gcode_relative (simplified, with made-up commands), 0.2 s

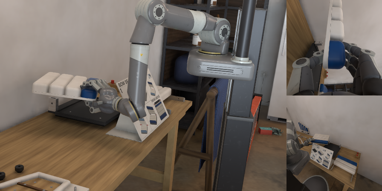R 592 208 224, 86 -50 2, -8 -9 99, 43, tips 0 -33 175, 30 27 178, 0 33 177, -30 33 177. Base. Camera 137 1715 679, 13 -95 -28, -99 -15 7

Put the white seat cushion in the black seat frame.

G91 G1 X0.9 Y-37.8 Z-27.6 A1.2 B0.7 C-8.3 S28.1
